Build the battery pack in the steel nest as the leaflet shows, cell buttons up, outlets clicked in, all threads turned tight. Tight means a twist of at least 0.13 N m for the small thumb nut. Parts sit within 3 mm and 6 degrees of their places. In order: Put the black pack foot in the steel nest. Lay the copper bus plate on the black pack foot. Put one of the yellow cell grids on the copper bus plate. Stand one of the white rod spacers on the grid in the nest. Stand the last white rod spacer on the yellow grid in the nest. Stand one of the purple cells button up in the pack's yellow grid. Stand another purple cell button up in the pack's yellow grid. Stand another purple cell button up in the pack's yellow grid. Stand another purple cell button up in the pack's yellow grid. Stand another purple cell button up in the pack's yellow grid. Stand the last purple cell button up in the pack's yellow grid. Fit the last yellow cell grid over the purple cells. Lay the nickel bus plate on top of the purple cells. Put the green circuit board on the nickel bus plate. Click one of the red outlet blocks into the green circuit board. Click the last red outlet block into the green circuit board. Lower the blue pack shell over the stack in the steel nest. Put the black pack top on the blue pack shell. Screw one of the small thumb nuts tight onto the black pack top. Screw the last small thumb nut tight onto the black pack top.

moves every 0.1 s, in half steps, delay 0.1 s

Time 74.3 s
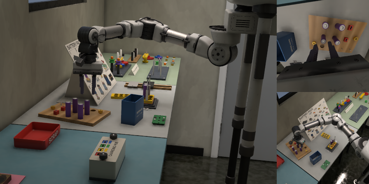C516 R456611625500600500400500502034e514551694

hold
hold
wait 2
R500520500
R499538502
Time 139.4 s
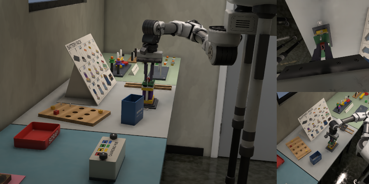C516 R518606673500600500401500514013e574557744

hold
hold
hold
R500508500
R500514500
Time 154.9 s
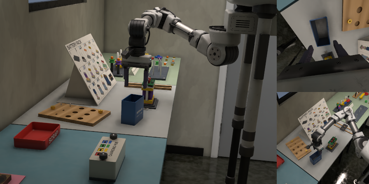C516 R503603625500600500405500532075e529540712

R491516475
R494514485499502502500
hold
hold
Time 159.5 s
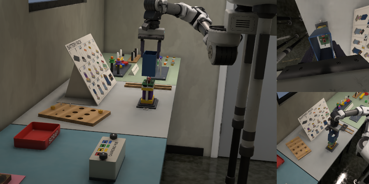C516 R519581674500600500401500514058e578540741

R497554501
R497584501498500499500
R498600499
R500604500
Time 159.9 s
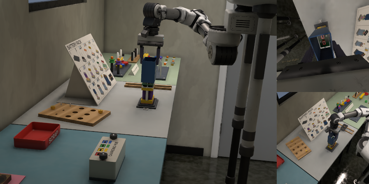C516 R519590675500600500401500514058e577545742

R500596500
R500572500
R501546498
R501520498
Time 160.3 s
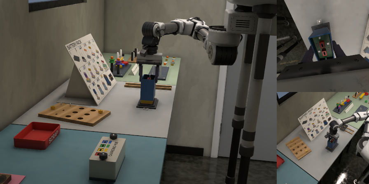C516 R519610675500600499401500514058e577554744

hold
hold
R500500500500500500514
hold
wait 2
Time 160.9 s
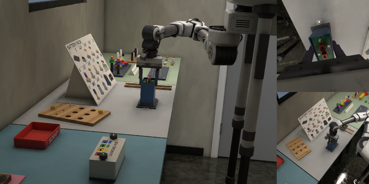C516 R519612674500600500401500514058e576555744

hold
hold
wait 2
R500476500
R502450505
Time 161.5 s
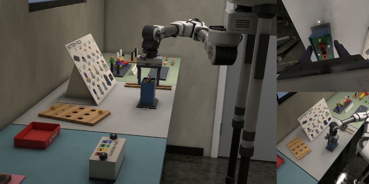C516 R519612674500600500401500514072e576555744

R501434530
R501442560
R502474595
R505508619500498500500
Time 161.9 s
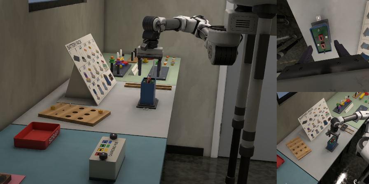C516 R519601680500600500401500514072e582551744

R505532631
R504540633
R504544630
R504546630502498501500
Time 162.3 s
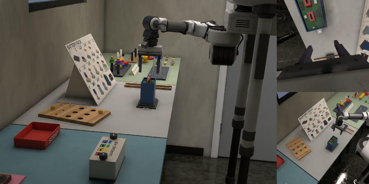C516 R520605706500600499401500513072e600558746

R505550628
R504552625
R503550611
R503546593503498499500
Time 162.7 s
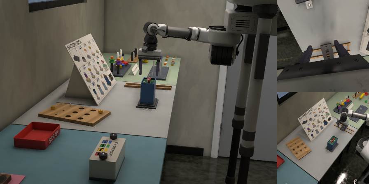C516 R521615732500600499401500512072e610566745

R502538567
R500530546
R499522527
R499516513
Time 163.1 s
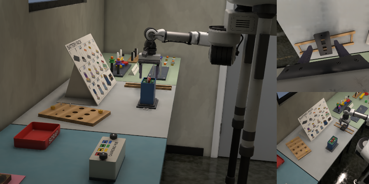C516 R522623747500600500401500511072e611569745

R500508504
R499502502
hold
hold
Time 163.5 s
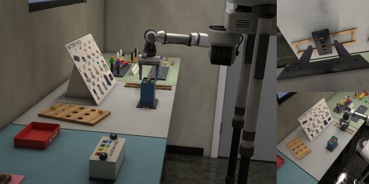C516 R522626749500600500401500511072e611570745

hold
R500514500
R502530501
R502536501
R501530498
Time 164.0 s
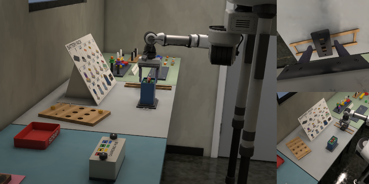C516 R522629749500600500401500511072e611571745

R500518500
hold
hold
R500500500500502500476
hold
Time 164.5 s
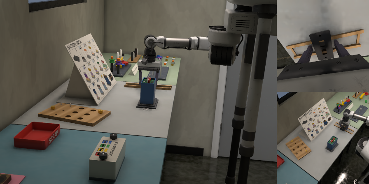C516 R522633749500600500401500511072e612573745

R500500500500500500500
hold
hold
hold
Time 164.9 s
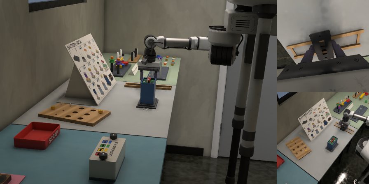C516 R522633749500600500401500511058e612573745

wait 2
R500476496
R499452486
R498428458
R498420428
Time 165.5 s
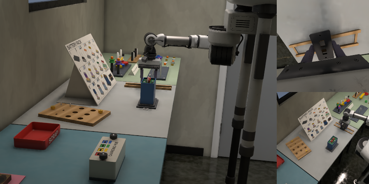C516 R522628748500600500401500511058e612571745

R498420405e487470502
R497428393498502499500e480468503
R495436385e469466503
R495440381
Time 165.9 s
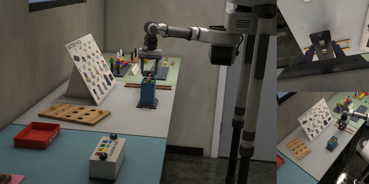C516 R521612730500600501401500512058e609564745

R496446379
R497450377
R496456375498502499500
R495460376
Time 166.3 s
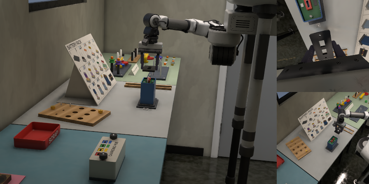C516 R520601706500600501401500512058e600555746

R496468391
R497478409
R497494435
R497506455499502502500
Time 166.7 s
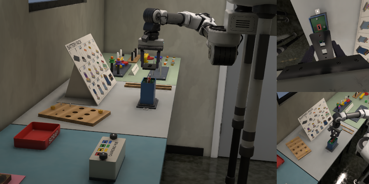C516 R520594684501600501401500513058e585547744

R499514477
R500514491
R500510500
hold
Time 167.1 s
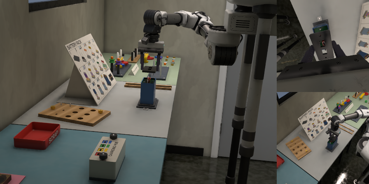C516 R520596677500600500401500514058e581546743

hold
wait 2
R496510491
R494520483
R494526485
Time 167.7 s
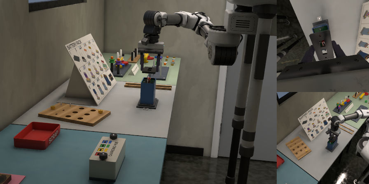C516 R519597677500600500401500514058e580546743

R498526495
R501526498
R502524501
R500522500
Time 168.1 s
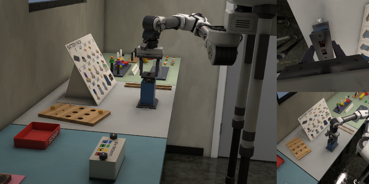C516 R519603675500600500401500514058e578548743

R500518500
R500510500
R500504500
hold
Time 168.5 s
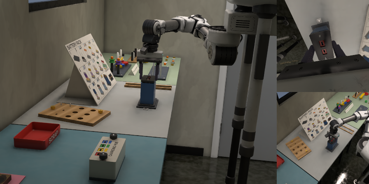C516 R519606675500600500401500514058e578550743

hold
R500502500
R500506500
hold
hold
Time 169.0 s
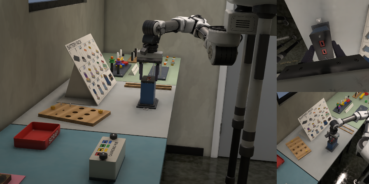C516 R519607675500600500401500514058e578550743

hold
hold
R500502500500500500512
hold
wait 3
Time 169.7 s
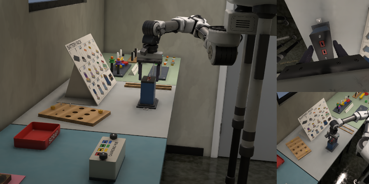C516 R519607675500600500401500514070e578550743

hold
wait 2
R500478500
R496456495500496500500
R471452475500472500500
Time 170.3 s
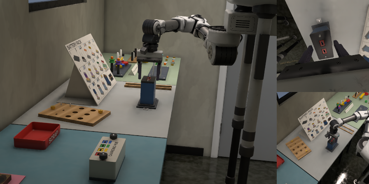C516 R519604675500600500401500514070e578550743

R442466448500444500500
R421490427500424500500
R413512418500416500462
R411526417500412500500
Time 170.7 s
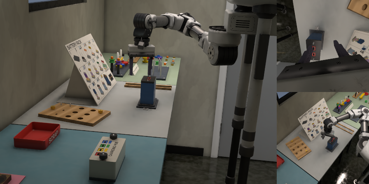C516 R507599664500600500404500473070e562548738

R411534417499412502500
R413540418499414502500
R414546420499416502500
R415550421499418502500
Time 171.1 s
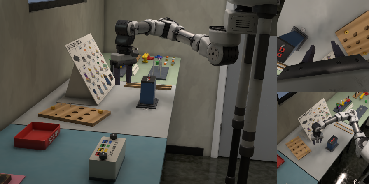C516 R489606647501600500437500423047e538554725

R420554426499422502500
R432552437501434503500
R446548452501448503500
R463540468499464502500
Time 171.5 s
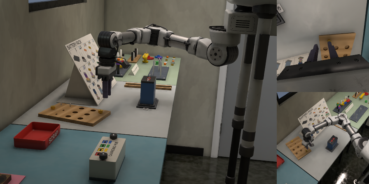C516 R473617633501600500483501401032e522561710

R477532480499478502500
R487524491499488502500
R496516495
R498508499
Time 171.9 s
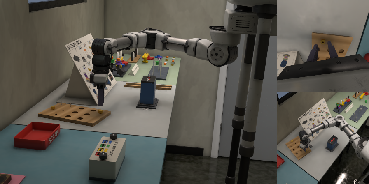C516 R469623629500600500498500400032e518564705

hold
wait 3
R499518502
R500534500
R500542500
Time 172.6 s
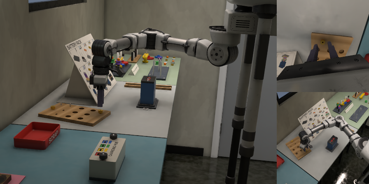C516 R469624629500600500498500400032e518565705

R500534500
R500520500
hold
hold
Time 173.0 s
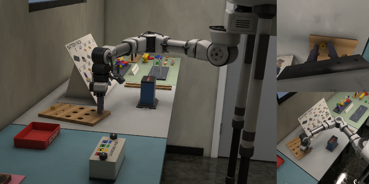C516 R469631629500600500498500400032e518569705

R500500500500500500477
hold
hold
hold
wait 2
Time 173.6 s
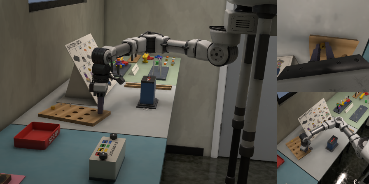C516 R469631629500600500498500400017e518569705

hold
hold
R506478506500496500500
R516454513500492500500
R542432532500480500500
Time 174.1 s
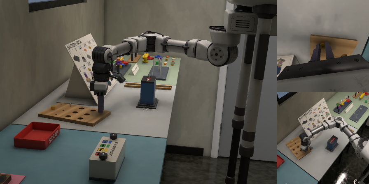C516 R470629630500600500500500400017e518568705

R566424550500470500500
R582424563500462500500
R589428567501458498500
R591432571501456498500e577480572
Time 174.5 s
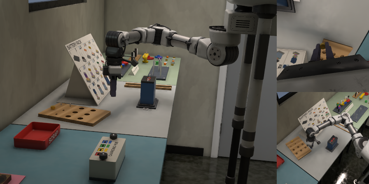C516 R483614640499600499521500402017e527561716

R593434572501456498500e581486568
R595436573501456498500
R595440573501456498500
R587450566501460498500
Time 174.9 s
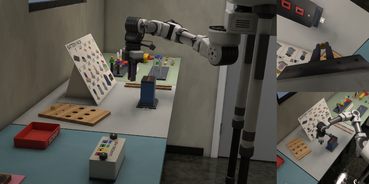C516 R502600655499600500550500413017e544557730

R574464557501466498500e588474539
R553482541501474498500e573472529
R536498527501482498500
R518510512
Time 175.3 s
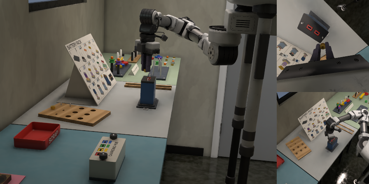C516 R516594665500600500568500427017e562553739

R506514506
R502510501500500500500
hold
hold
